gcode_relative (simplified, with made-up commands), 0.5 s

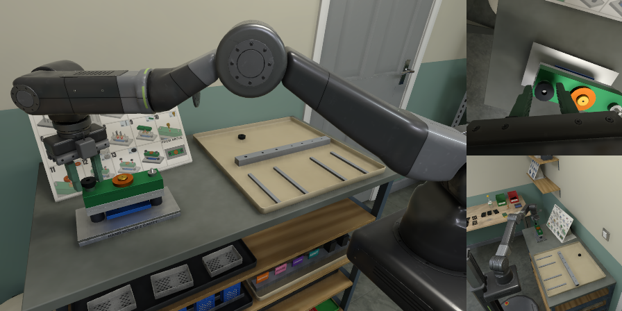R 511 614 131, 0 0 -100, 42 -91 0, 39. Base. Camera -113 575 499, 77 -42 -48, -46 -89 3

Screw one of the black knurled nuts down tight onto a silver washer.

G91 G1 X0.1 Y0.2 Z-0.5 A-0.3 B0.3 C59.2 S39.2
